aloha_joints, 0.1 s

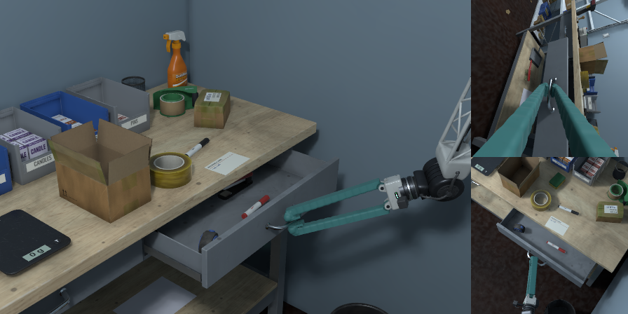R joints -11 25 136 104 61 -55, 683 472 55, 20 90 -39, 33 32 89, 10. Torso joints 190. Camera -724 807 999, 88 -10 -46, -11 -99 1
[-0.188, 0.433, 2.376, 1.818, 1.059, -0.966, 0.05, 0.190]

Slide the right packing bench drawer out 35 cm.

[-0.145, 0.377, 2.422, 1.725, 1.028, -0.904, 0.00, 0.190]
